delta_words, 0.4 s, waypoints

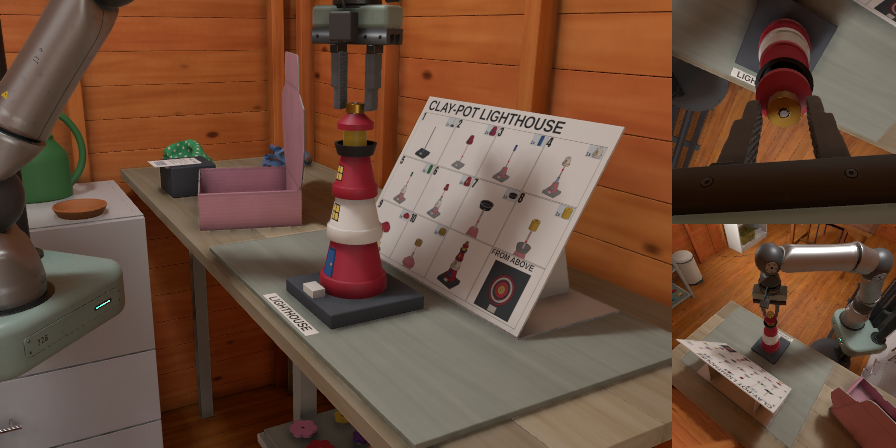R 27 93 878, 0 100 0, 86 0 -51, 36. Base. Camera 392, 0 29 96, 100 -1 0

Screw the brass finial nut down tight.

R right 1 ccw 51 B500500500
